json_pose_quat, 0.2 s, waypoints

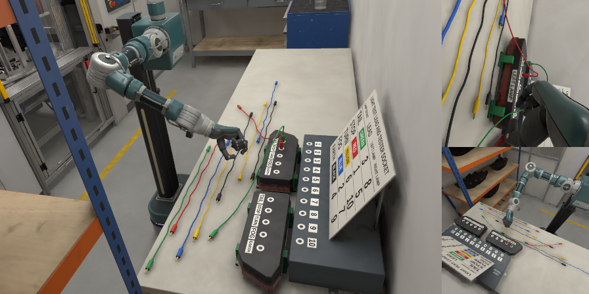R 517 -521 96, 57 -48 -67, 64 77 0, 12, tips 17 28 107, 17 66 108, 7 43 74, -10 40 66, -21 39 60. Base. Camera 776 -1452 788, -27 79 -55, 96 27 -10
{"arm": {"position": [0.517, -0.521, 0.096], "rotation": [0.383, 0.308, 0.860, -0.140], "gripper": 0.012, "thumb": [0.017, 0.028, 0.107], "index": [0.017, 0.066, 0.108], "middle": [0.007, 0.043, 0.074], "ring": [-0.010, 0.040, 0.066], "little": [-0.021, 0.039, 0.060]}, "base": [0.000, 0.000, 0.000]}

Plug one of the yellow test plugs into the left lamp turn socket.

{"arm": {"position": [0.516, -0.522, 0.086], "rotation": [0.379, 0.336, 0.849, -0.151], "gripper": 0.011, "index": [0.017, 0.065, 0.108], "middle": [0.006, 0.044, 0.074], "ring": [-0.010, 0.040, 0.067], "little": [-0.021, 0.040, 0.059]}}
